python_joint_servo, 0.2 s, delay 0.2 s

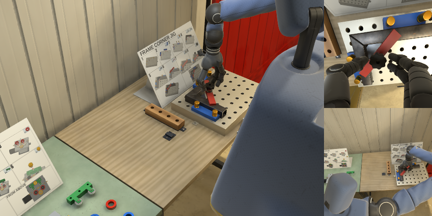R joints 106 70 -122 114 -73 -2 -128, 612 -509 136, 0 0 -100, -18 -98 0, 54, tips 0 -39 177, 15 37 178, -15 38 178. Torso joints 821. Base. Camera -215 821 1238, 50 -60 -63, -76 -64 0
arm.servo_j([1.849, 1.226, -2.125, 1.992, -1.268, -0.039, -2.226])
arm.gripper.move(0.054)
arm.move_thumb(0.000, -0.039, 0.177)
arm.move_index(0.015, 0.037, 0.178)
arm.move_middle(-0.015, 0.038, 0.178)
torso.move(0.821)
base.move(0.000, 0.000, 0.000)

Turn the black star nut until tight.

arm.servo_j([1.870, 1.221, -2.151, 1.991, -1.259, -0.031, -2.752])
arm.move_thumb(0.000, -0.040, 0.177)
